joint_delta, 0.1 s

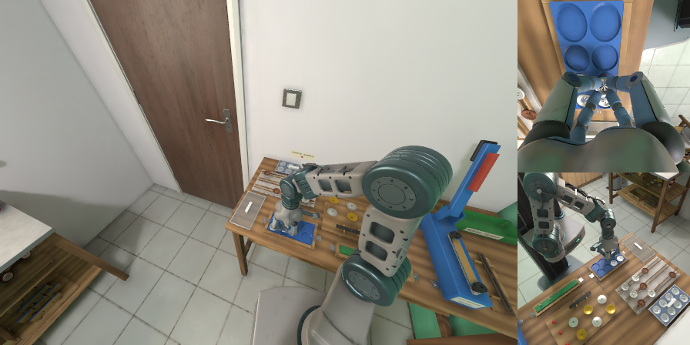R joints 32 -78 8 132 0 40 -76, 398 118 49, 0 0 -100, -53 85 0, 18, tips 0 -18 157, 19 0 157, 0 19 158, -19 0 157. Torso joints 540. Base. Camera 20 175 716, 71 11 -70, 15 -99 0

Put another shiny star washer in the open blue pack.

R500498514510497478504485t500511495i485500493m500484492r515500493 B500500500
